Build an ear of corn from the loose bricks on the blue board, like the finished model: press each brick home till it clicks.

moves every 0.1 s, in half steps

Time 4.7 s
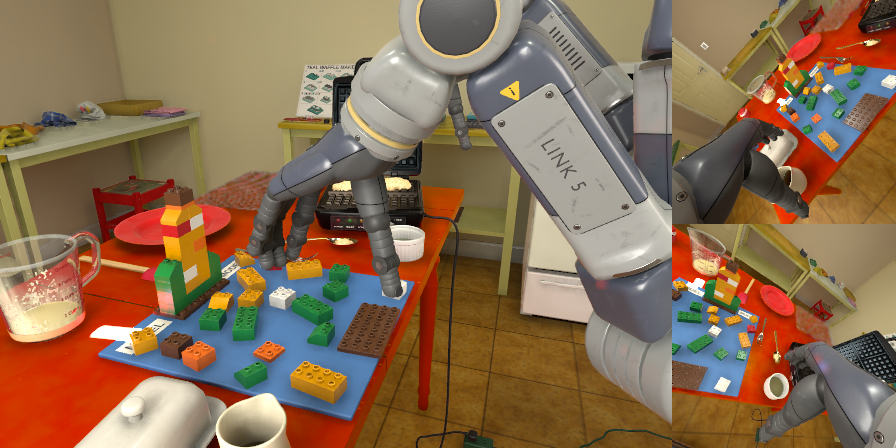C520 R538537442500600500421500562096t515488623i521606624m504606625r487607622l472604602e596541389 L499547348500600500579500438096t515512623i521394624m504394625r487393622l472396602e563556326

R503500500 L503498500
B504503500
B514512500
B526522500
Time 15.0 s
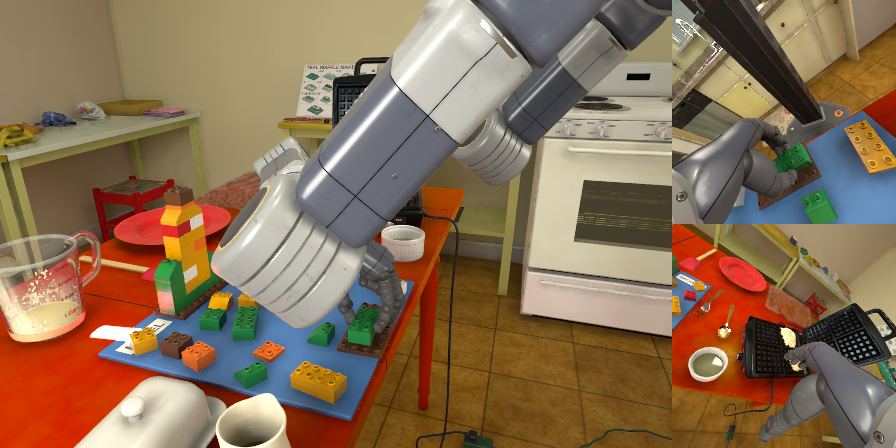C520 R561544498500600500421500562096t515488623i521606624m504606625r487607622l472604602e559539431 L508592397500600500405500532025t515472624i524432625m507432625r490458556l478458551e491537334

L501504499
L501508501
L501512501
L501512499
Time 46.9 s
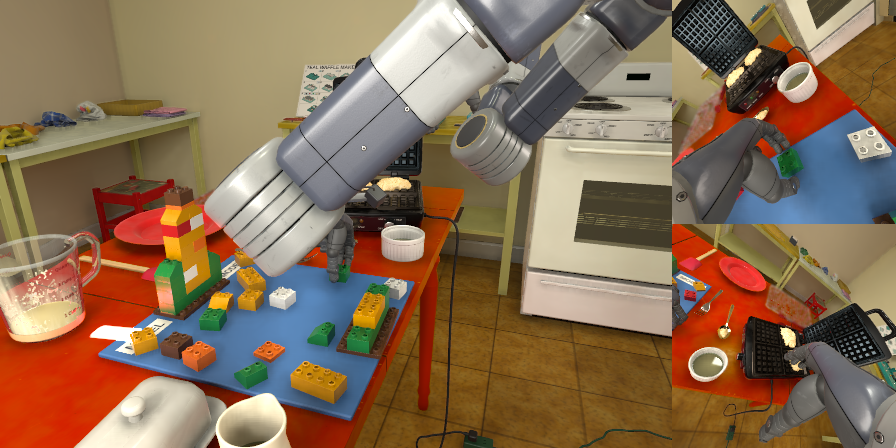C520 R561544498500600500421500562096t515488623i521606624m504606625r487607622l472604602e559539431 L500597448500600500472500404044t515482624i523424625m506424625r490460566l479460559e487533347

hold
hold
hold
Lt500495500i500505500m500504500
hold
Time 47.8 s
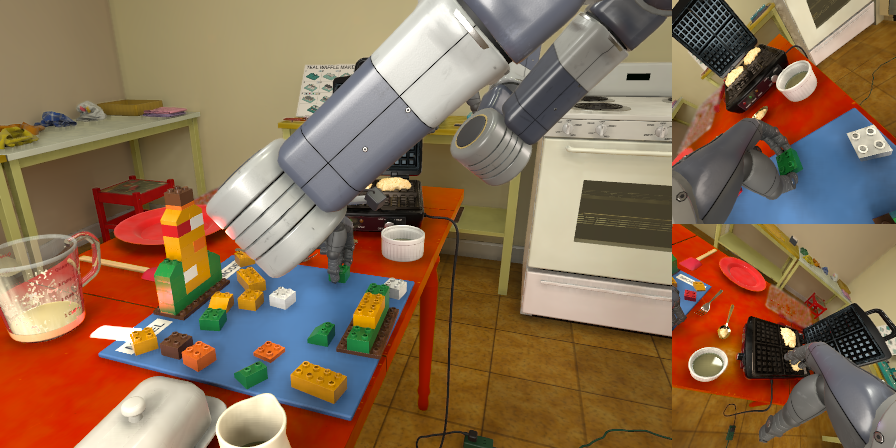C520 R561544498500600500421500562096t515488623i521606624m504606625r487607622l472604602e559539431 L500597448500600500472500404030t515476625i523432626m506431625r490460566l479460559e487533347

Lt500501500i501500500m500504500
Lt501491498i500504499m500503499r500500499
Lt502474492i498512496m499510496r500500497l500500498
Lt505460483i497520493m499517492
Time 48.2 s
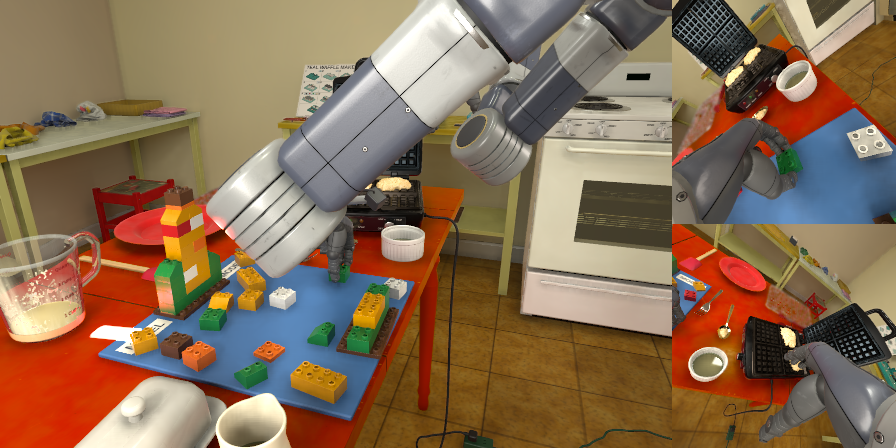C520 R561544498500600500421500562096t515488623i521606624m504606625r487607622l472604602e559539431 L500598448500600500472500404026t515474624i523433625m506433625r490460565l479460558e487533347

L501492499t505458480i497522492m499519491r500500497l500500497
L501478499t505458480i497523491m499520491r500500497
L502460490500496500500r500500497l501499498
L504442475500490500500r500500497l501499498e484488468
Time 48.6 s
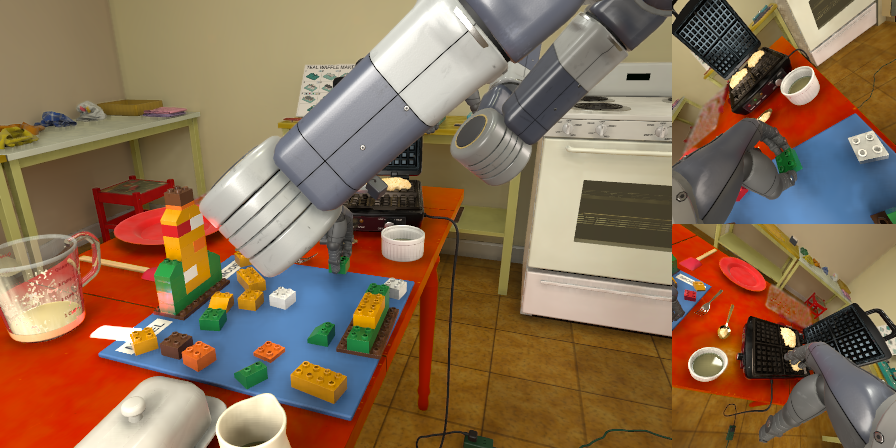C520 R561544498500600500421500562096t515488623i521606624m504606625r487607622l472604602e559539431 L500593447500600500473500404025t515473624i522433625m505433625r490460562l479460555e486532346

L508444449500476500500r500500497l500499498
L509466424500458500500
L512482410500442500500r500499497l500500498
L512488407500434500500
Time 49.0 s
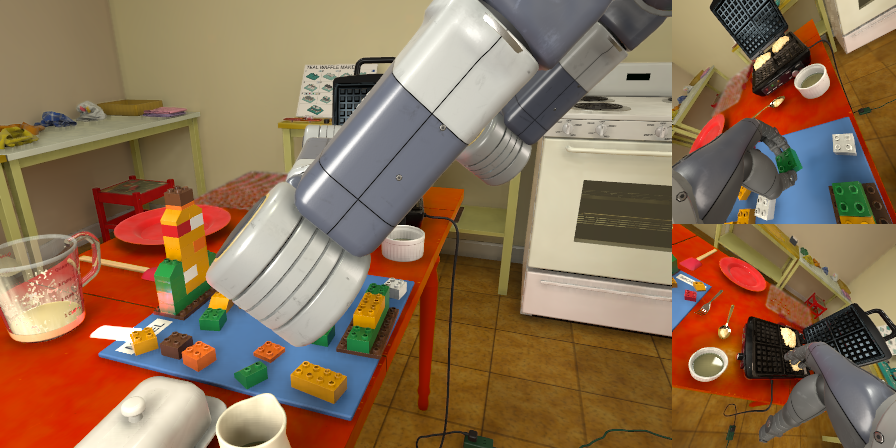C520 R561544498500600500421500562096t515488623i521606624m504606625r487607622l472604602e559539431 L502584430500600500508500400025t515473624i522433625m505433625r490459558l478459553e491537329

L512488407500430500500l500499498
L513488409497430500500e599544433
L513488409497430500500r500499499e576522443
L512490407499430501500e550504448
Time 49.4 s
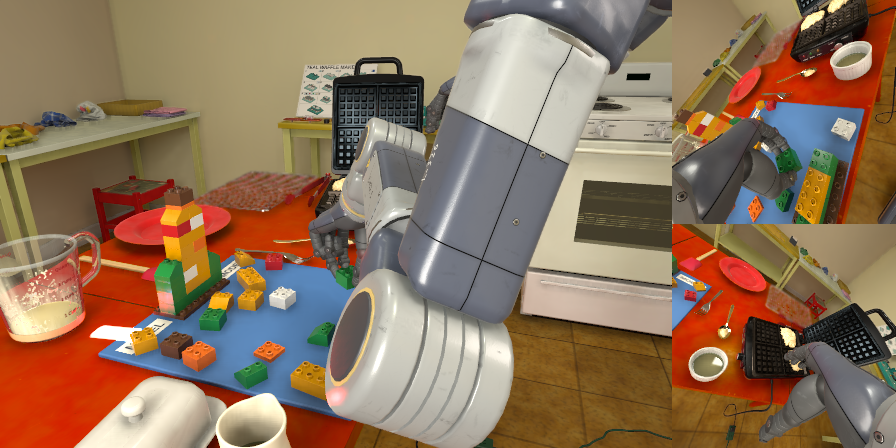C520 R561544498500600500421500562096t515488623i521606624m504606625r487607622l472604602e559539431 L504582413500600501552501414025t515473624i522433625m505433625r490459557l478458551e511546313

L512492410499432501500
L512496416497436500500t504459480r499499499e505486468
L510510428497444500500e488486481
L506528448497452500500e482490495
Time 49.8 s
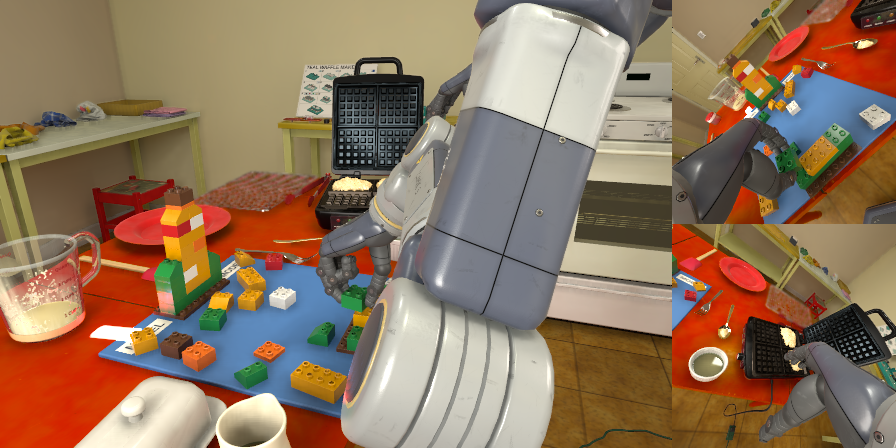C520 R561544498500600500421500562096t515488623i521606624m504606625r487607622l472604602e559539431 L506581396500600502585501448025t515473624i522433625m505433625r490457556l478458551e514544304

L505536468497464500500e484496509
L505532485497474500500e491502514
L503522494497484500500e495504515
L501510499499492499500e492502512
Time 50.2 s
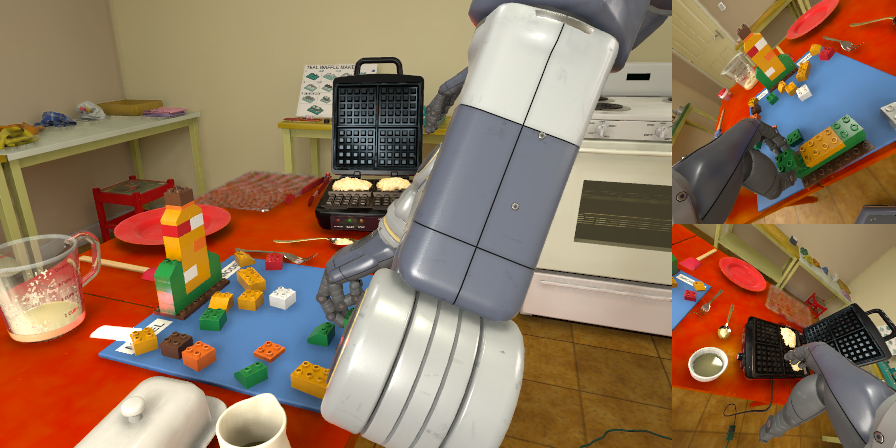C520 R561544498500600500421500562096t515488623i521606624m504606625r487607622l472604602e559539431 L506587391500600500595500468025t514473624i522433625m505433625r489457556l478458551e511543306

L501504499e491500505
hold
hold
L501500499t504460481
hold
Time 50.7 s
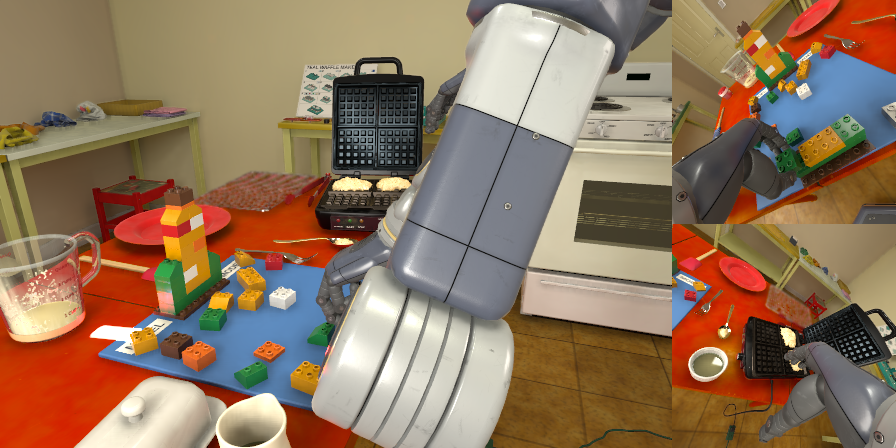C520 R561544498500600500421500562096t515488623i521606624m504606625r487607622l472604602e559539431 L506588391500600500595500468025t514473624i522433625m505433625r489457556l478458551e510543307

hold
hold
L505504506
L508508512
L507510510
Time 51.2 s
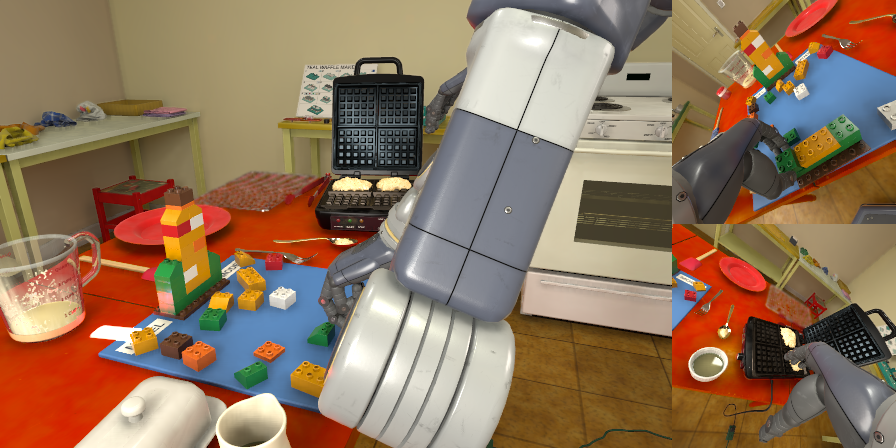C520 R561544498500600500421500562096t515488623i521606624m504606625r487607622l472604602e559539431 L507589393500600500595500468025t514473624i522433625m505433625r489457556l478458551e511544308

L503512503
L501512499
L501514499
L503520497
